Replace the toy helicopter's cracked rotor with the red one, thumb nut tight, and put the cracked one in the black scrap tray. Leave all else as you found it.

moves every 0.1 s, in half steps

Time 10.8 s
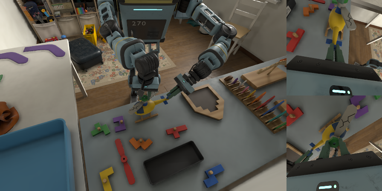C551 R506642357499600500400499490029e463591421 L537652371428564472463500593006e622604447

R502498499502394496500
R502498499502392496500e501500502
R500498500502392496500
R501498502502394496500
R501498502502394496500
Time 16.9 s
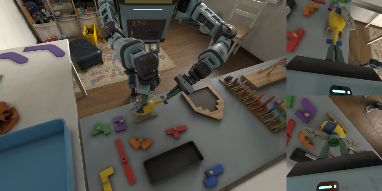C551 R506641357500600500517500599029e465592421 L537652371428564472463500593006e622604447

R500500500499414498500
R500500500499396498500
R499500498499392498500
R499498498501392497500
R501498497500392496500
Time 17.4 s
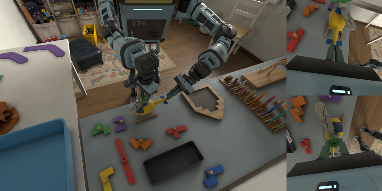C551 R506641357499600500429499570029e464591421 L537652371429564472463500593006e621604447

R501498497500392496500
R502498499501392497500
R502498499501392497500
R502498499500390496500
R502498499500390496500
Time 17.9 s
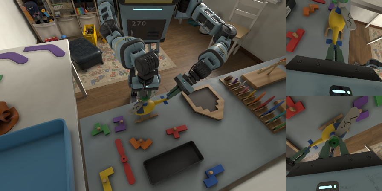C551 R506641357499600500403499477029e463590421 L537652371429564472463500593006e622604447

R502498499501392497500
R502498499501392497500
R502498499502390496500e501500502
R502498499502390496500
R503498501502392496500
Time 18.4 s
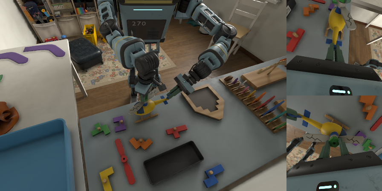C551 R505641356499600499467499406029e463590420 L537652371428564472463499593006e622604447

R503498501502392496500
R503498501502392496500
R502498503502390496500
R502498503502390496500
R502498503503392498500
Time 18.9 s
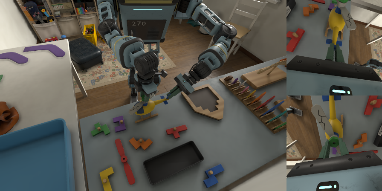C551 R505641356499600499554499416029e461589420 L538652371428564472463500593006e622604448

R501498502503392498500
R501498502503392498500
R501498502502392499500
R501498502502390499500
R501496502502398499500
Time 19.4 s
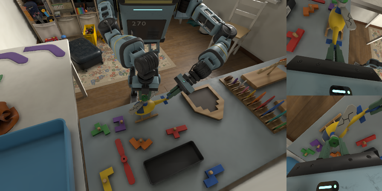C551 R506641356500600499599500510029e461588420 L538652371428564472463500593006e622604448

R501496502502436499500
R501498502502476499500
hold
hold
R501498502502500499512
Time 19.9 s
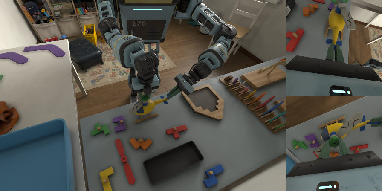C551 R506641356500600499596500529029e462587420 L537652371428564472463500593006e622604448

hold
R498498501
hold
R498500501500508500500
R500500500500546500500
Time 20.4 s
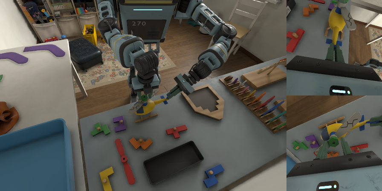C551 R506641357500600500597500523041e461587420 L537652371428564472463500593006e622604447

R500502500501586502500
R500502500501604502500
R500500500501608502500e504508502
R498500501500608500500
R498502501500608500500
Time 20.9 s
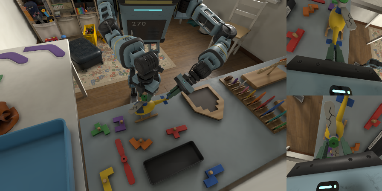C551 R506641357500600500575500433041e462589420 L537652371428564472463500593006e622605447

R499500498501608502500
R502500499501608502500
R503500501499608503500
R498500501499610503500
R498500501500610500500
